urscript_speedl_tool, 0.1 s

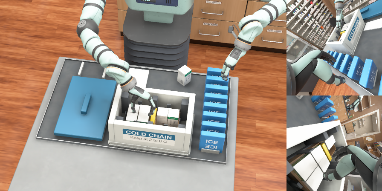R -4 1445 1141, -4 92 -38, 99 -2 -14, 50, tips 14 8 104, 19 73 105, 3 69 105. L 337 1381 1286, 0 100 -1, 59 1 81, 51, tips 12 -8 105, 18 -71 106, 4 -71 106. Base. Camera 1579, 0 76 65, 100 0 0

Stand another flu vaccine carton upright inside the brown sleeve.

speedl(in_tool([0.017, -0.149, -0.162, 0.09, 0.14, 0.42]), a=5) # right
rq_move(102) # right
set_thumb([0.000, 0.000, 0.000]) # right
set_index([0.000, 0.000, 0.000]) # right
set_middle([0.000, 0.000, 0.000]) # right
speedl(in_tool([0.211, -0.073, 0.030, 0.05, -0.11, 0.52]), a=5) # left
rq_move(91) # left
set_thumb([0.000, 0.000, 0.000]) # left
set_index([0.000, 0.000, 0.000]) # left
set_middle([0.000, 0.000, 0.000]) # left
set_base([0.000, 0.000, 0.00])
